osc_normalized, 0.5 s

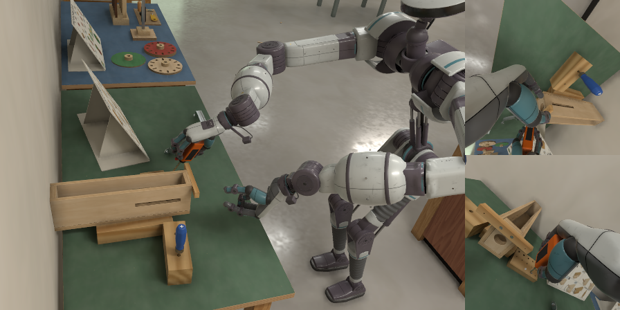R 918 70 987, 29 -21 -93, 96 10 27, 36, tips 14 30 152, 29 84 154, 6 88 154. L 836 319 1006, 88 -48 -8, 11 3 99, 23, tips 21 -28 153, 22 -88 155, 9 -54 93. Base. Camera 1193 1219 1888, -29 -75 -60, -96 26 13

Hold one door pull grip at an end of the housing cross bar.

[0.093, 0.024, -0.123, 0.031, -0.009, 0.014, 0.65, 0.000, 0.000, 0.000, 0.000, 0.000, 0.000, 0.000, 0.000, 0.000, 0.000, 0.000, 0.000, 0.000, 0.000, 0.000, 0.61, 0.000, 0.000, 0.000, 0.000, 0.000, 0.000, 0.000, 0.000, 0.000, 0.000, 0.000, 0.000]
